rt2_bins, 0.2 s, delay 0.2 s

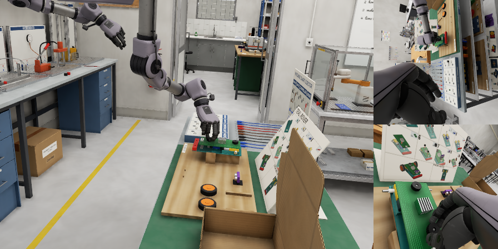R 327 -321 110, 1 0 -100, -37 -93 0, 17, tips 14 30 124, 22 62 125, 5 63 125, -12 43 56, -28 40 51. L 399 310 431, 65 0 -76, 13 98 11, 24, tips 15 -27 124, 22 -66 125, 5 -67 125, -11 -40 66, -27 -38 59. Base. Camera -817 -988 597, 78 54 -31, 58 -81 6

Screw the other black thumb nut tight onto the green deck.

0 128 127 128 129 127 75 249 128 128 128 128 128 128 128 128 128 128 128 128 128 128 128 128 128 128 128 128 128 189 128 128 128 128 128 128 128 128 128 128 128 128 128 128 128 128 128 128
